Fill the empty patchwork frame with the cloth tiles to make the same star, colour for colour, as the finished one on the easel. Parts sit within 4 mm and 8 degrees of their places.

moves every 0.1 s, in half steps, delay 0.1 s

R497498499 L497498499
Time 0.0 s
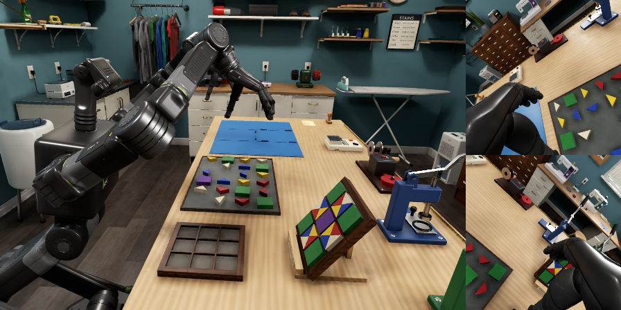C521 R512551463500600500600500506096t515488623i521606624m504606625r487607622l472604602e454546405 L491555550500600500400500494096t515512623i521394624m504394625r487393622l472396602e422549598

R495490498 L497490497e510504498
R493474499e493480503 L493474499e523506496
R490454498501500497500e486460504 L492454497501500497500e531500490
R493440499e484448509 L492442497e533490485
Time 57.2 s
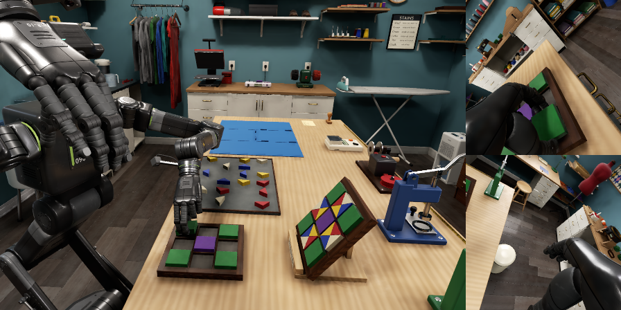C521 R456529335500600500591500458096t515488623i521606624m504606625r487607622l472604602e378533360 L469624433509599489505510599048t515486624i524422625m507422625r490457556l478458551e480590539

L505504496521500517500t500491499i500505499m499505499
L504502498514500511500t500497500i500502500m500502500
Lt500501500i500499500m500499500
Li500498500m500498500
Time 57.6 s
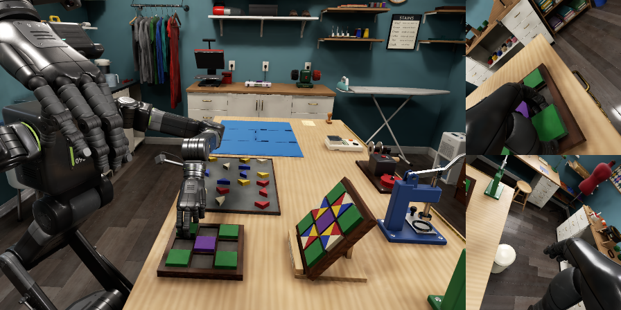C521 R456530335500600500591500458096t515488623i521606624m504606625r487607622l472604602e378533360 L470625433500600501504499600050t515487624i524422625m506422625r490457556l478458551e481587534

Lt500501500i500498500m500498500
Lt500502500i500497500m500497500
Lt500503500i500497500m500496500
hold
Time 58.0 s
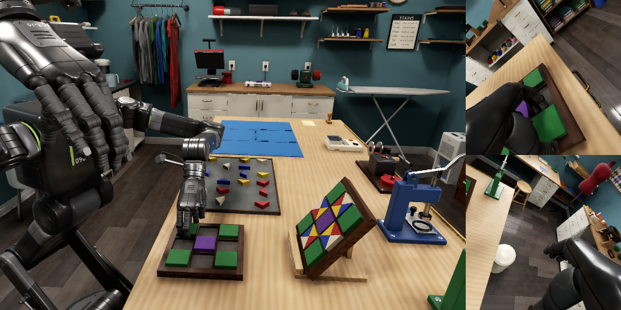C521 R456529335500600500591500458096t515488623i521606624m504606625r487607622l472604602e378533360 L470625433500600501504499600054t515489624i524419625m506419625r490457556l478458551e481587534

Lr500500503l500500502
Lr500501504l501502505
Lr500502507l501503505
Ll501502504
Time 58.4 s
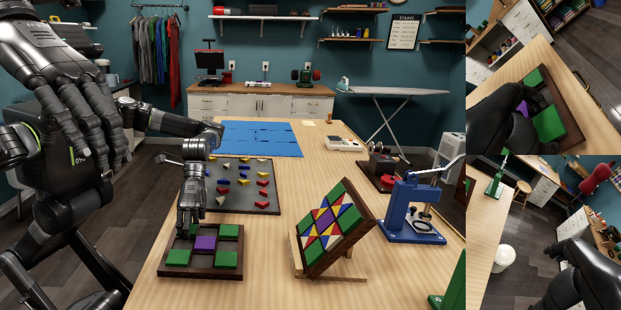C521 R456529335500600500591500458096t515488623i521606624m504606625r487607622l472604602e378533360 L470625433500600501504499600058t515490624i524417625m506416625r490458560l478460554e481587534

Lt500499500r500499503l500500503
Lr500500502l500500502
Lr500500502l500500502
Lr500501502
L499492503t500505500i500494500m500495500l501500501
L499484503
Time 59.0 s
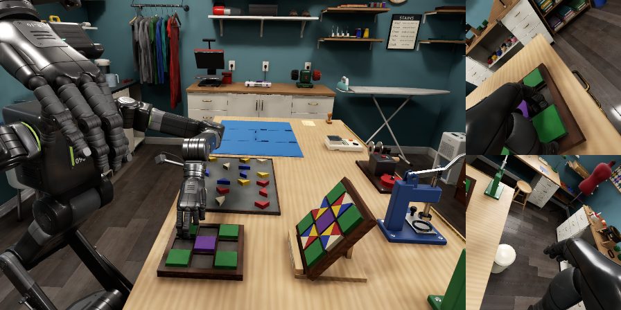C521 R456529335500600500591500458096t515488623i521606624m504606625r487607622l472604602e378533360 L470625433500600501504499600058t515490624i524417625m506416625r490459565l478461559e481587534

L499472503
L499462503
L499460503
L499464503
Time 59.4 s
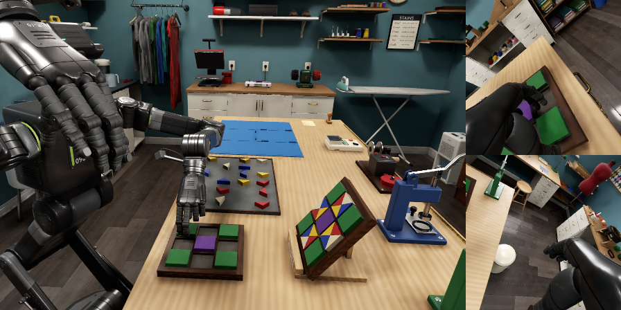C521 R456529335500600500591500458096t515488623i521606624m504606625r487607622l472604602e378533360 L470621433500600500504500600067t515494624i524412625m506412625r490459566l479461559e481586533

L499476503
L499486503
hold
hold
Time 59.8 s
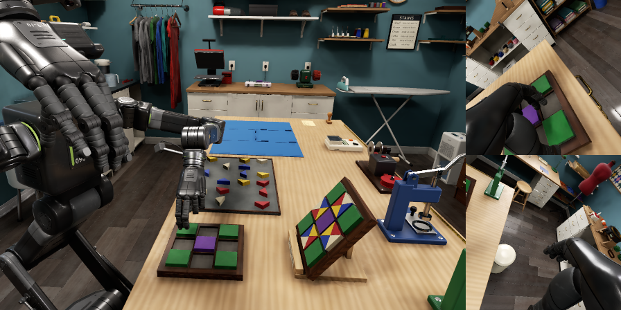C521 R456529335500600500591500458096t515488623i521606624m504606625r487607622l472604602e378533360 L470616433500600501504499600068t515494624i524412625m506412625r490459566l479461559e482583533

hold
Li499499500m500501500
Lt500505501i497495501m499512498
Lt501511500i495489500m498530483
Lt501514499i494488499m499541461
Lt500512498i494489498m501529457
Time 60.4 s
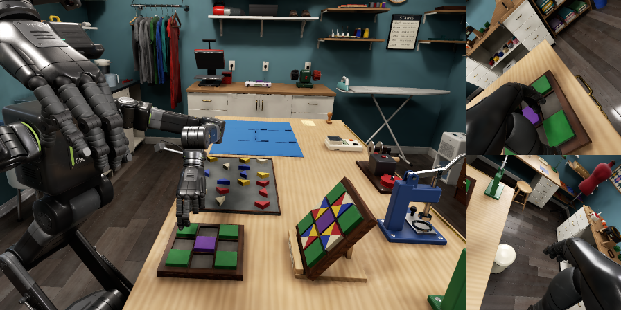C521 R456529335500600500591500458096t515488623i521606624m504606625r487607622l472604602e378533360 L470616433500600501504499600068t515500625i521405626m505427620r490459566l479461559e482583533

Lm501512471
hold
Lm500500495
hold
